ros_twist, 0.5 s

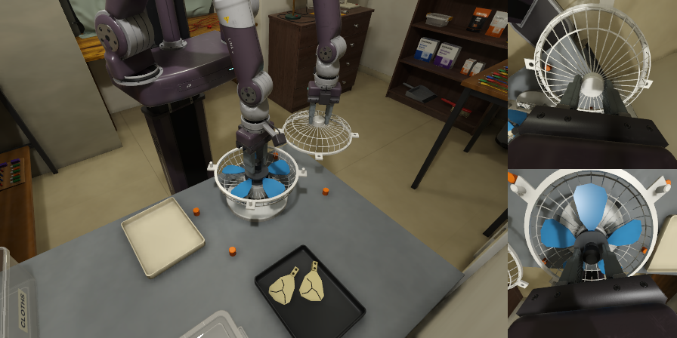R 390 -77 140, -1 0 -100, 6 -100 0, 37. L 393 222 147, -1 0 -100, 79 61 -1, 41. Base. Camera 783 -473 632, -52 52 -68, 71 70 -2

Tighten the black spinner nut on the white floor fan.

right_twist: {linear: {x: 0.000, y: 0.002, z: 0.001}, angular: {x: -0.01, y: -0.01, z: -1.52}}
right_gripper: {position: 0.000}
left_twist: {linear: {x: 0.000, y: 0.000, z: 0.000}, angular: {x: 0.00, y: 0.00, z: 0.00}}
left_gripper: {position: 0.031}
cmd_vel: {linear: {x: 0.000, y: 0.000}, angular: {z: 0.000}}
